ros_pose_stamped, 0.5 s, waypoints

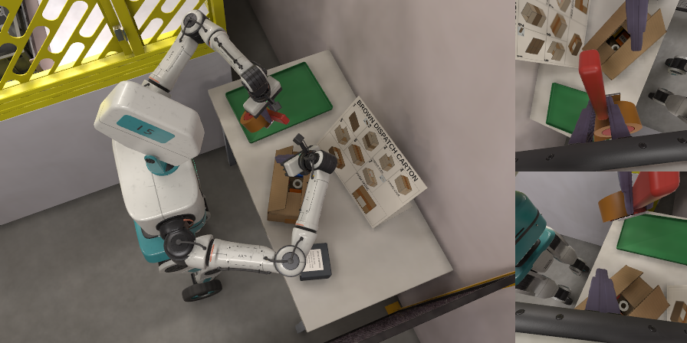R 430 -9 288, -32 52 -79, 93 31 -18, 0. L 446 130 348, 23 1 -97, -85 -49 -20, 22. Base. Camera 184 -579 1664, 11 37 -92, 95 -31 -1
right_pose: {position: {x: 0.4304, y: -0.0087, z: 0.2878}, orientation: {x: -0.576, y: -0.750, z: -0.115, w: 0.303}}
right_gripper: {position: 0.0000}
left_pose: {position: {x: 0.4458, y: 0.1300, z: 0.3477}, orientation: {x: -0.858, y: 0.501, z: -0.095, w: 0.064}}
left_gripper: {position: 0.0218}
base: {forward: 0.0000, left: 0.0000, turn_left: 0.000}

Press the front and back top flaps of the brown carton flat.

right_pose: {position: {x: 0.4392, y: -0.0521, z: 0.2796}, orientation: {x: -0.563, y: -0.751, z: -0.150, w: 0.310}}
right_gripper: {position: 0.0330}
left_pose: {position: {x: 0.3958, y: 0.0771, z: 0.4109}, orientation: {x: -0.891, y: 0.412, z: -0.193, w: 0.000}}
left_gripper: {position: 0.0119}
base: {forward: -0.0001, left: 0.0000, turn_left: 0.000}
